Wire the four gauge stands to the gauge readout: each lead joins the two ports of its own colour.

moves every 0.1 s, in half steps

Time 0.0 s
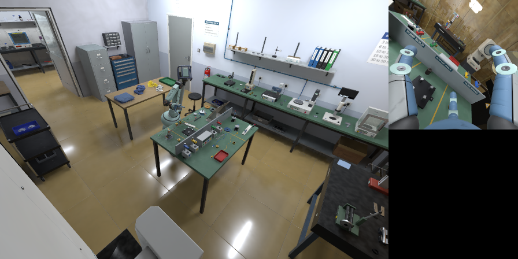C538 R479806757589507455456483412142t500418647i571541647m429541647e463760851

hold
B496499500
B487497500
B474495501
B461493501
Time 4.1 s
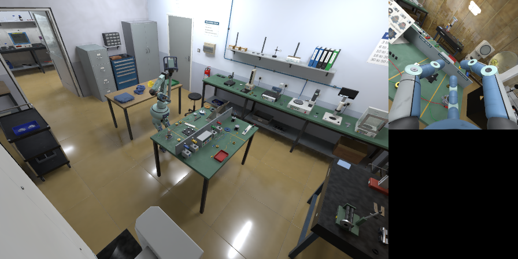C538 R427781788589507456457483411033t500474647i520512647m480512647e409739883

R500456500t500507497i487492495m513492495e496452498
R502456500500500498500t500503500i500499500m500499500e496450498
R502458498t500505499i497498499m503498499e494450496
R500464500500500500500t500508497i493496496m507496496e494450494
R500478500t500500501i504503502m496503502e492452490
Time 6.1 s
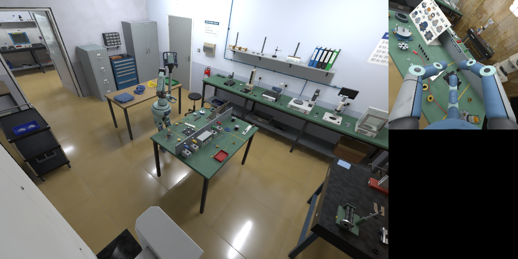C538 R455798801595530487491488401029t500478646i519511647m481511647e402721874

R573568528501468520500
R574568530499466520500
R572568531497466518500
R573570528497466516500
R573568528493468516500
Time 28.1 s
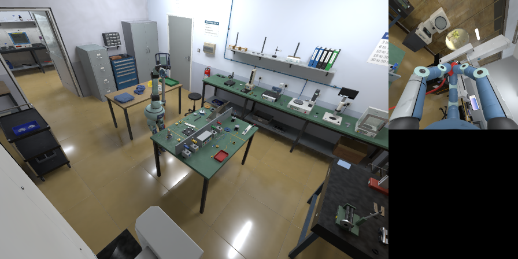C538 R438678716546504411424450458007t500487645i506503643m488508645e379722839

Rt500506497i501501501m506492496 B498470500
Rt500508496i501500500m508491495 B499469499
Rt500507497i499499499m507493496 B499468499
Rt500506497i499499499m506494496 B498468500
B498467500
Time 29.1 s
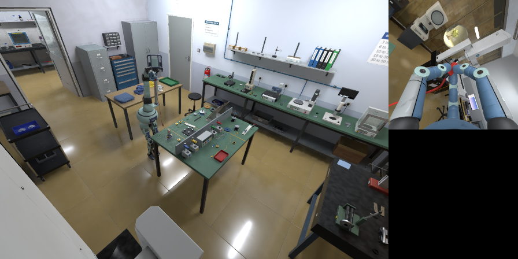C538 R412677689546503411424450458008t500487645i507504644m487508645e355722812

B498462500
B498461500
B498461500
Ri501501500m507492495 B498461500
Rt500507496i500500499m509491494 B498461500
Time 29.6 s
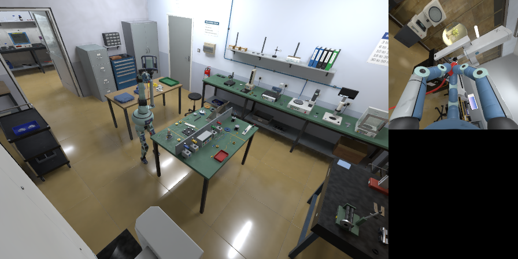C538 R398678674546504411424450458007t500487645i506504643m487508645e340722797

Rt500509495i498498498m510490493 B498460499
Rt500505498i500499500m506494497 B498460499
Rt500506497i502501501m506493496 B498459500
Rt500507497i500500501m508491495 B498458500
Rt500507497i499499500m507493496 B498459500
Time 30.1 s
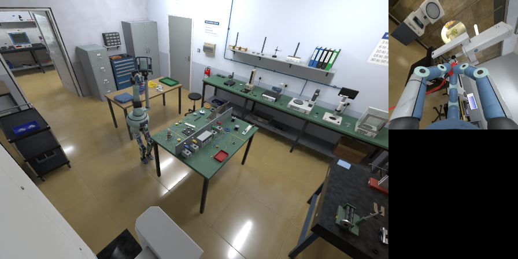C538 R384678659546504411424450459007t500487645i506504643m487508645e325722781

Rt500506498i499499500m506494497 B497458500
B497459500
Rt500507496i501501500m507492495 B498458499
Rt500505497i500500499m506493496 B498458499
B498458500
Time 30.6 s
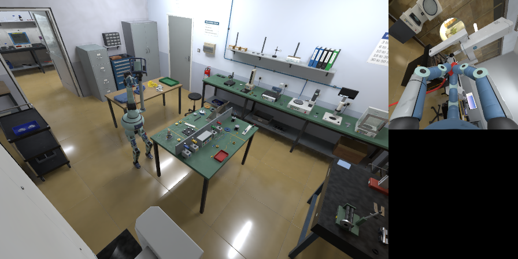C538 R368677643546503411424450459007t500487645i506503643m487508645e309722765

B498458500
B498459500
B498459499
B498459499
B498460500
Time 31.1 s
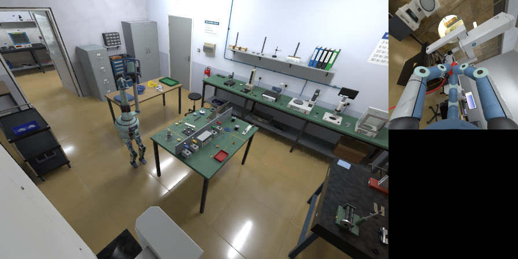C538 R351678625546504411424450459007t500487645i506503642m488508645e294722749

B497459500
B497461500
B498461500
B498462500
B498462499
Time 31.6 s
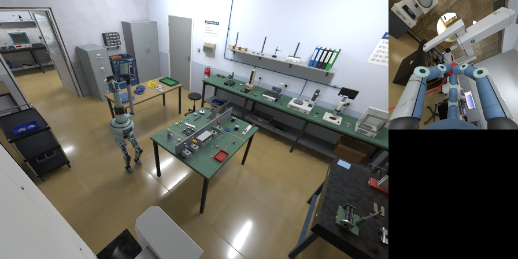C538 R336677610546503411424450459007t500487645i506503642m488508645e279722733

B498462499
B498463500
B498463500
B498464500
B498465500
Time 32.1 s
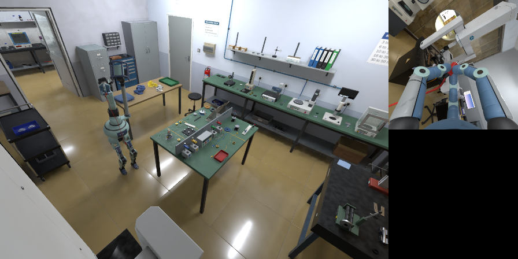C538 R322678595546504411424450459007t500487645i506503642m488508645e265722718

B499466500
B499467499
B498468499
B498469500
B498470500
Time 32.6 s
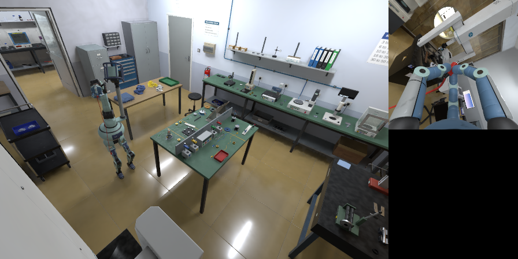C538 R310678583545504411424450459007t500487645i506503642m488508645e253722705

B498470500
B499471500
B499472500
B499474500
B498475500
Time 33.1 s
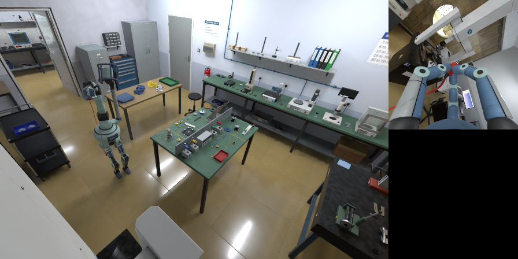C538 R299678570545504411424450459007t500487645i506503642m488508645e242722694

B498476500
B499476500
B499477499
B499480499
B499481500
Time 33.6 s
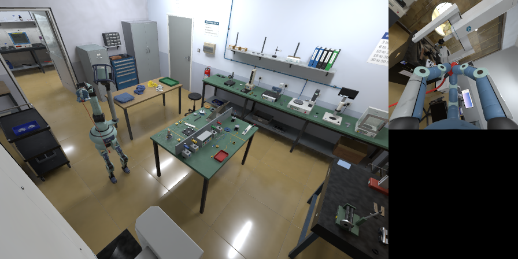C538 R289678561545504411423450459007t500487645i506503642m488508645e233722685

B499482500
B499483500
B499484500
B499486500
B500488500
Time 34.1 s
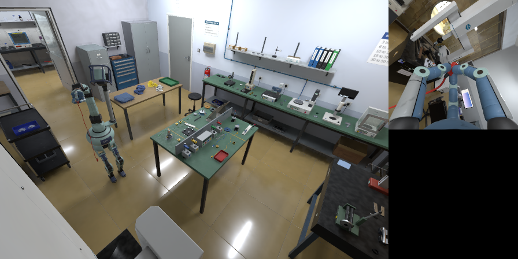C538 R283678555545504411423450459007t500487645i506503642m488508645e227722679

B500488500
B499490500
B499491500
B500493500
B500494500
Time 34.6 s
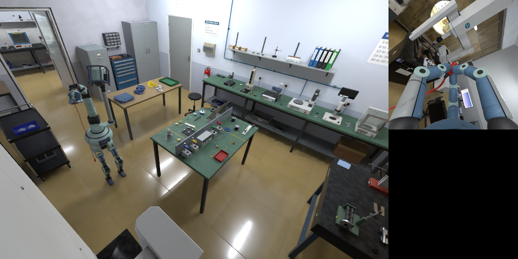C538 R280677552545503411423450459007t500487645i506503642m488508645e223722675

B500496500
R500500500 B500497500
hold
hold
hold
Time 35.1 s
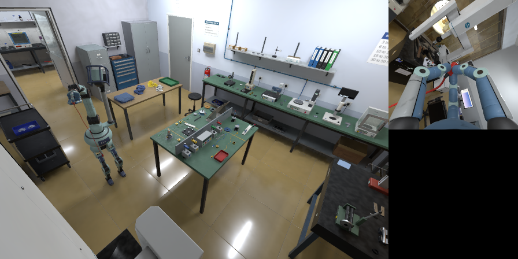C538 R279678550545503411423450459007t500487645i506503642m488508645e223722674

hold
hold
B501500500
B503500500
B507500500
